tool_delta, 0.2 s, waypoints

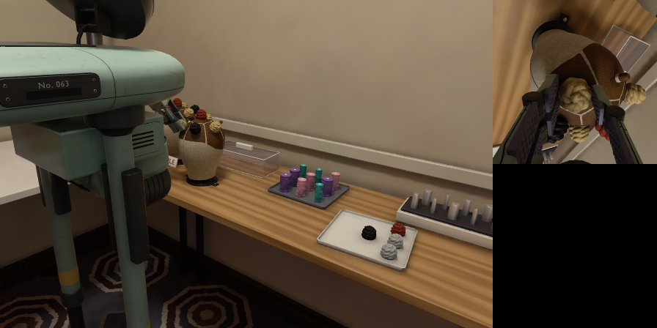R -226 287 1205, 48 82 32, 13 -43 89, 38. Base. Camera 518, 1 34 94, 100 -3 0

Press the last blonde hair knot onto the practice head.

R500501497501500500512
